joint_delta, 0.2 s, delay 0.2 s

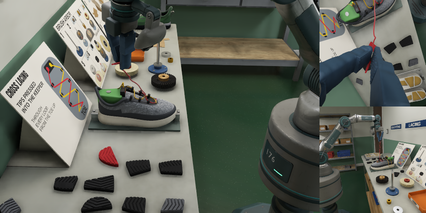R joints 4 35 55 -11 89 -32, 673 -93 1147, 0 -19 -98, -47 87 -17, 3. Torso joints 118. Base. Camera 849 650 1502, -29 -79 -54, -94 34 2

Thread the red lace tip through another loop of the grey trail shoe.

R507526479513420431499 B500500500
